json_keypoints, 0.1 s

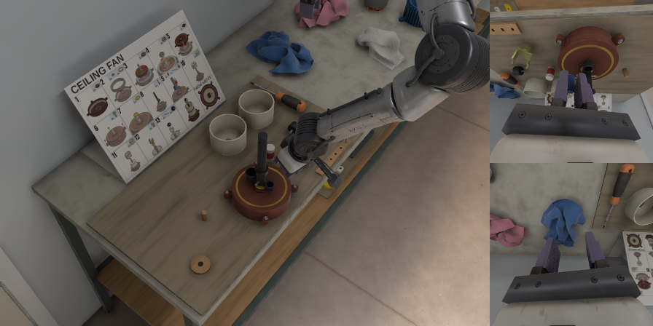R 60 -55 248, 1 0 -100, 67 74 0, 45. L 287 410 149, 11 -29 -95, 93 36 0, 15. Base. Camera 615 1105 1105, -19 -60 -78, -96 30 0
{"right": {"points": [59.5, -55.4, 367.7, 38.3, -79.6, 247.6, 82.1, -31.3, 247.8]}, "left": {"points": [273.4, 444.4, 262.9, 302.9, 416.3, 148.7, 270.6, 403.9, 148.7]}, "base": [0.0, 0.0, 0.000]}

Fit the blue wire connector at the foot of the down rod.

{"right": {"points": [59.8, -55.8, 367.8, 38.5, -80.0, 247.7, 82.3, -31.8, 247.9]}, "left": {"points": [302.3, 451.8, 250.9, 326.7, 422.4, 136.7, 308.0, 414.1, 136.7]}}
